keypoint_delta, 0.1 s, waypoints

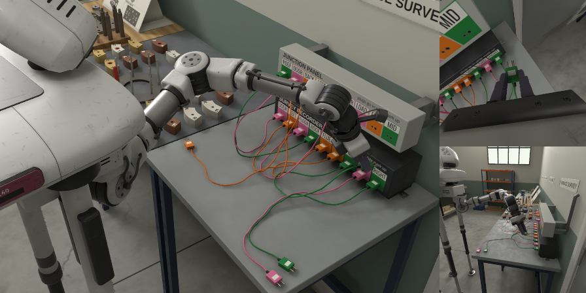R 364 765 942, 49 86 11, 20 0 -98, 24. Base. Camera 941, 0 60 80, 100 0 0

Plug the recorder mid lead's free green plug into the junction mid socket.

R511479509496500496493500544 B500499500
